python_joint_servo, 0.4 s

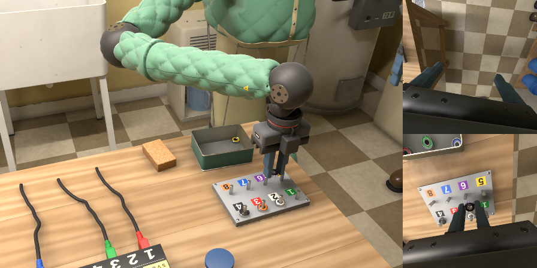R joints 75 44 -67 85 78 -100 30, 895 -329 67, 0 0 -100, -14 99 0, 21. L joints 99 27 -87 90 98 -97 64, 826 30 221, 0 0 -100, 0 100 0, 110. Torso joints 540. Camera 1511 -682 655, -77 23 -59, 26 97 4
right.servo_j([1.312, 0.777, -1.178, 1.485, 1.358, -1.747, 0.515])
right.gripper.move(0.021)
left.servo_j([1.731, 0.480, -1.518, 1.578, 1.705, -1.692, 1.111])
left.gripper.move(0.110)
torso.move(0.540)

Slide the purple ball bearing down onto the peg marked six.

right.servo_j([1.297, 0.800, -1.175, 1.511, 1.362, -1.745, 0.517])
right.gripper.move(0.010)
left.servo_j([1.729, 0.479, -1.518, 1.576, 1.705, -1.692, 1.108])
